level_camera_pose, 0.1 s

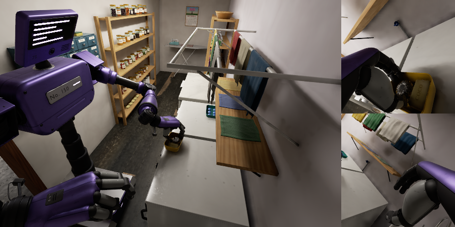R -181 586 300, 53 82 22, 75 -57 32, 80, tips 27 29 218, 41 135 219, 11 136 219, -17 70 115, -37 69 105. L 62 882 954, 23 97 12, -88 26 -40, 60, tips 26 -40 217, 41 -126 219, 11 -126 219, -17 -71 109, -38 -69 98. Camera 936, 2 56 83, 100 -3 0
R455646325553582522575443532080t500500500i500500500m500500500r500500500l500500500 L516721488523597512412526460060t500500500i500500500m500500500r500500500l500500500

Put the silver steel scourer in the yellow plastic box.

R455647326553582522575442533065t500512500i500490500m500489500r500501500 L516720489523597512412526460067t500503500i500495501m500498501r500500504l501500503
